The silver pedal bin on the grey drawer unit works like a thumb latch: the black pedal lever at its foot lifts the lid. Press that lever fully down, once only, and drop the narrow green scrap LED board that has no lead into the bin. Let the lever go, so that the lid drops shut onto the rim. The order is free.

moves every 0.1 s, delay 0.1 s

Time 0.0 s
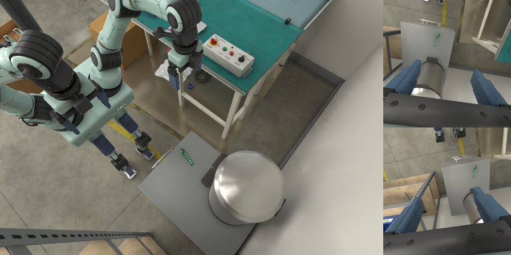C564 R432631319500600500566500575094e368610330 L495645363500600500566500575094e447614414

hold
R504507499499499499500 L501507498499500499500
R511519499498498497500 L503517495498501498500
R520534497497496494500 L505531491496502496500
R528546497497494492488 L506542487494503495495
R533553496496493490500 L505550486493503494500
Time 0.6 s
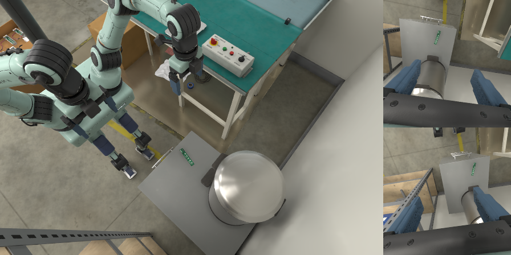C564 R436639319504600497564499577082e366610329 L496652361503600497567500574094e447613416

R535556496495492490488 L504553487492503493495
R535557496495492489500 L503553488492503493500
R535557496495492489489 L501552489492503493495
R535556496495493489500 L500552490492503493500
R535556496495493489488 L499553491493503493495
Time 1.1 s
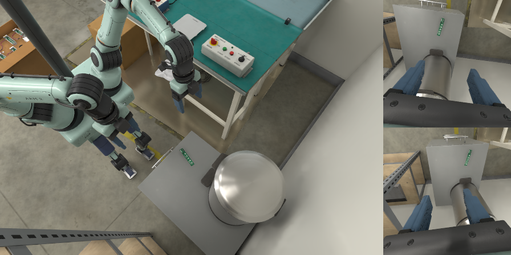C564 R452664317520598492554496584059e365610327 L498676356513598485571502571080e444612422

R535556496495493489500 L498553493493503493500
R535556496496492489488 L496553494492503493495
R536556496496492489500 L495553495492503494500
R536556496495493489488 L493552496492504494496
R536556496495493489500 L493552497493503493500
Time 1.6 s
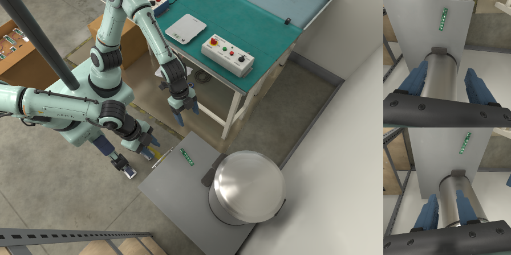C564 R469691315538592488542494591023e375614325 L496702352522594472574502567066e445612423

R536556497495493490489 L492552498493503493495
R529547497496494491500 L492543498493503494500
R520532498497495494500 L493529499
R512519499498497496500 L495517499497501498500
R509513499499498497500 L497512500498501498500
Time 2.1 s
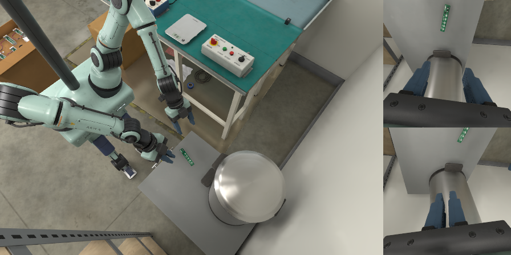C564 R480709314549586487534495594012e386619324 L493718352528589464577502564061e448614419

R509513499499498497500 L498512500498501498500
R509513499499498497500 L498512500498501498500
R508513499 L496514500
R508512500499499498500 L493516500499501501500e490499471
R509514499498498497488 L494515500498501500495e483498460
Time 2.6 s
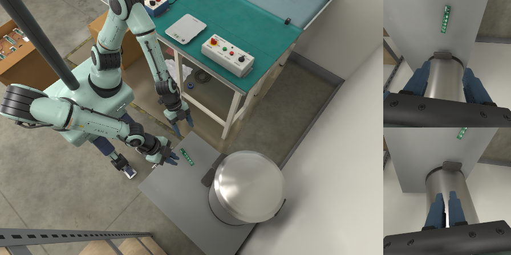C564 R484715314553584487531495595012e391622325 L492724352529587461578502563061e448614414

R515523498497497495500 L496520500497501497500e477502443
R521534498497496494500 L497527501495501494500e478511433
R526543498497495492500 L495536502494502493500e485524427
R530549497496493491500 L494543502493502493500
R532552497495493490500 L491548502493503493500
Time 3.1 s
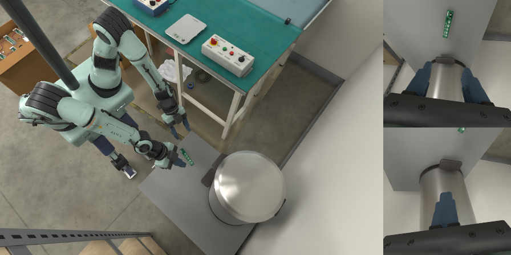C564 R492729313560579487525496597000e402628331 L489736352532583455580502561056e440618390

R534553497495493491500 L491551501494502493500
R532551497496495492500 L492550499495502495500
R528548496 L495545497497501497500
R522541496 L498538496e516540481
R516532497 L500528496e515527491
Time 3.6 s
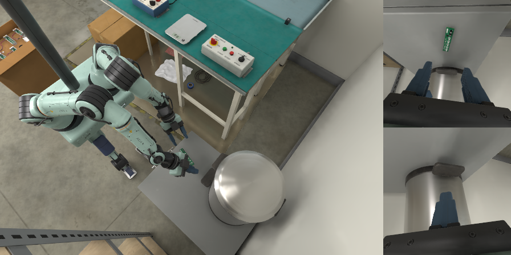C564 R505751311569571488517500599000e422650343 L486758352537577448581500558056e444641364

R510522498 L501519497e512517497
R505511499 L501509498
L500504499
hold
R500500500
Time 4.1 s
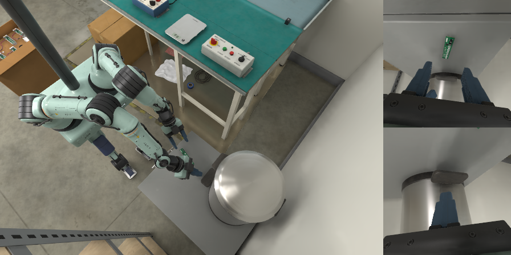C564 R509759311570571488517500598000e426660342 L486764351538577448581500558056e448649362

hold
R503502500 L502502497
R508506500500501500500 L506508491
R515512501500502500500 L511516484
R521518501500504500500 L515524477500499500500
R524520501500505500500 L517529476
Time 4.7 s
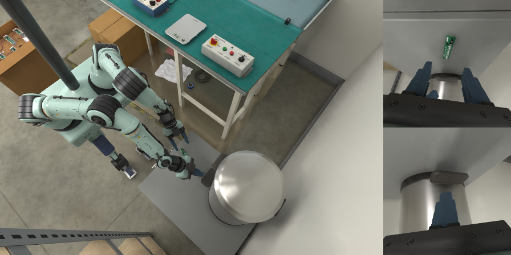C564 R511760311569571487518500598000e427663342 L488767348538577448581500558056e449651361

R524519502500504500500 L515530478
R521516502500503500500 L512528484e503528491
R517513501500503500500 L507523488
R511509500 L504517494
R506505500 L502509497
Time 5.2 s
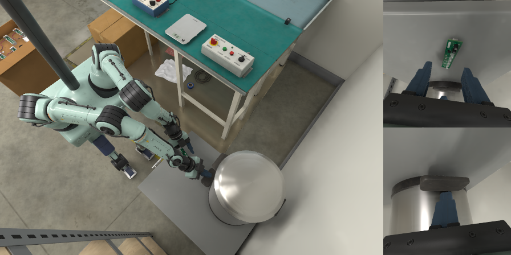C564 R522769312568571483525500597000e429678339 L494780339538577448581500559056e451665357

hold
hold
hold
R499503500 L500503500500500500492
R499506500 L500505500500500500482
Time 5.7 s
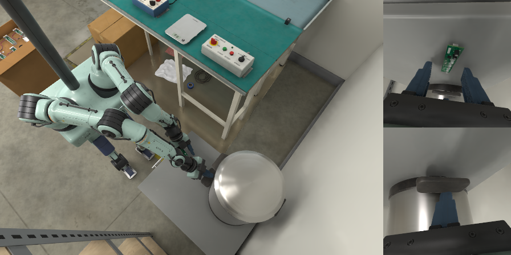C564 R523770312568571483525500597000e429679339 L494782338538577448581500559056e451666356

R500508500 L500506500
R500509500 L500504500500500500462
R501509500
R500511500
R500514500
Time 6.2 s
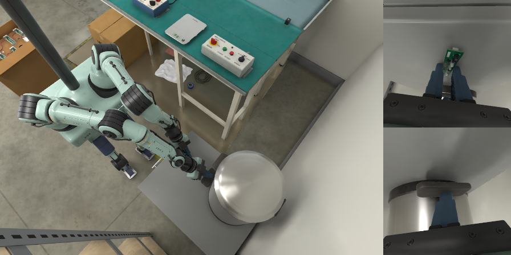C564 R523772312569571483525500597000e429681339 L494783338538576448581500559019e451667356

R500517500
R500519500
R500519499 L501500501
R500518499 L503493507
R500517499 L506482515
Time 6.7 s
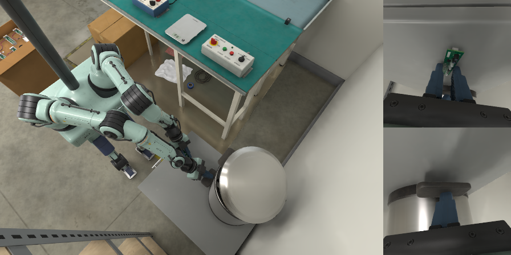C564 R523774312569570483525500597000e429684339 L494783338538576448581500559019e451667356

R499516499 L512467524
R499515499 L517456530e511459524
R499514499 L522448530499499500500e509453529
R499513499 L524445525498498499500
R499512499 L525442515497498498500
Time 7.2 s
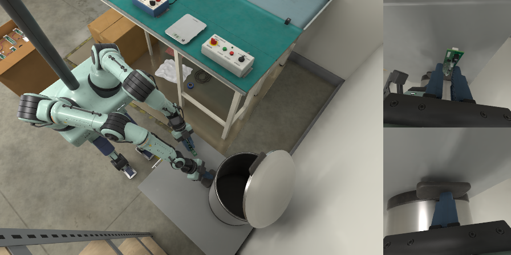C564 R523777312569570483525500597000e429687339 L499768349538576448581500559019e455654364

R499511500 L525439505497498497500
R499510500 L523437495497497497500e486450535
R498510500 L519437488497497497500e481453534
L516441485497497498500e480460532
L513447485497498498500
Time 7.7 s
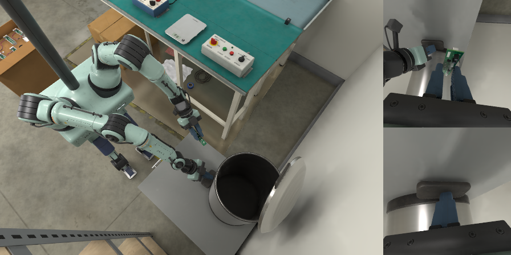C564 R523779311569570483525500597000e429689339 L510738350544572446578499563019e450627383

L510458486498498498500
L507469489
L504482493
hold
hold
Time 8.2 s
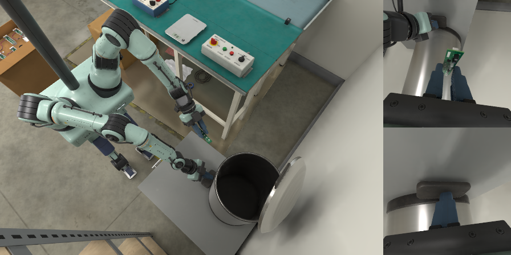C564 R523779311569570483525500597000e429689339 L513723346547570446576499564019e446620391

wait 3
L502501499
hold
hold
L502501499
hold
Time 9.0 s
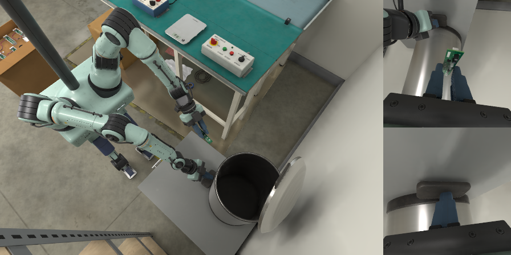C564 R523779311569570483525500597000e429689339 L513722345547570445577499564019e446620391

hold
hold
L504489495499499499500
L508476489498499499500
L513459482498498498500
L515450478498498498500
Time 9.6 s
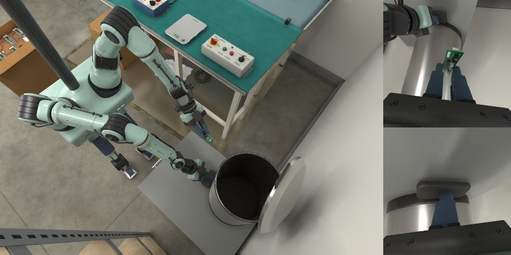C564 R523779311569570483525500597000e429689339 L514719344548569445576499565019e445619393

L516445475497498498500
L517446475497498498500
L517454476497498498500
L516461477498498498500
L515468478498498498500
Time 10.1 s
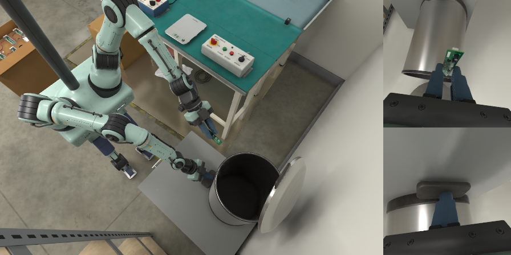C564 R523779311569570483525500597000e429689339 L521696334551565444574500567019e446614408

L517470471498498498500
L521472460497498498500
L526477450497498498500
L530485446497498497500
L532496445497498497500
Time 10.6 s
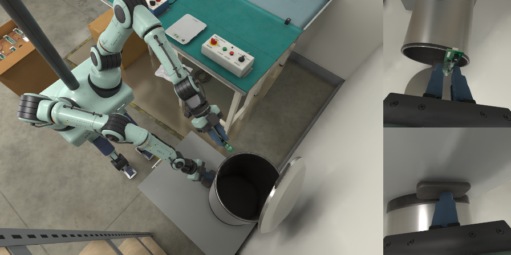C564 R523779311569570483525500597000e429689339 L530682317556561444571500570019e455621403

L533505445496498497500
L532512449497498497500
L530517456497498497500
L525519465
L520519475
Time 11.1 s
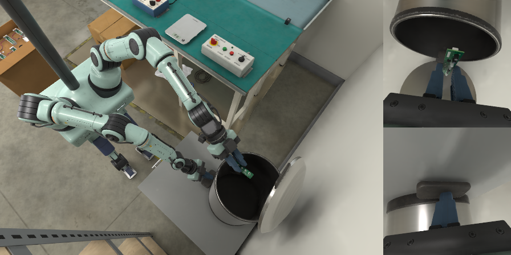C564 R523779311569570483525500597000e429689339 L542684297559557443569500572019e462636388

L514515484
L509511490500500499531
hold
L503504498500500500500
hold
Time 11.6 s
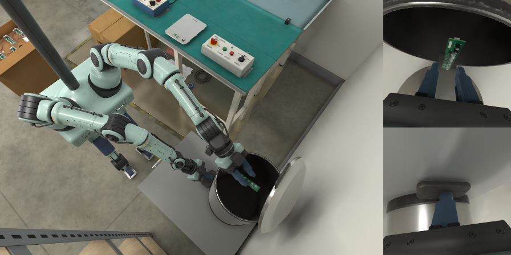C564 R523779311569570483525500597000e429689339 L548690289560556443569500573048e466648380

hold
L496498504
L487492512
L476487525501499501500
L467485536502498502512
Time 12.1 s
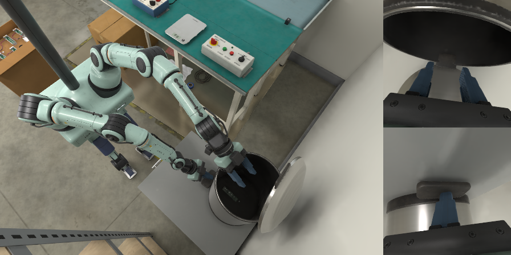C564 R523779311569570483525500597000e429689339 L547690291560556443569500573050e465644382

L463488546504497505500e473448535
L463491550506495508516e475455539
R498506500 L464494553507494509500e479463541
R498500500 L465496554508493510511
R498492500 L467499552508494510500
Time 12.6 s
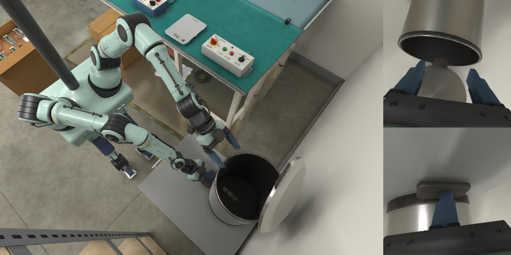C564 R523779311569570483525500597000e429689339 L531684310559563450565500576078e454623396

R498484500 L471499548507495509505
R499474500 L476500539506496507500
R498471501500500500533 L483501530505497505500
R492467503 L489501518503498503500
R483463505500500500540 L495501509
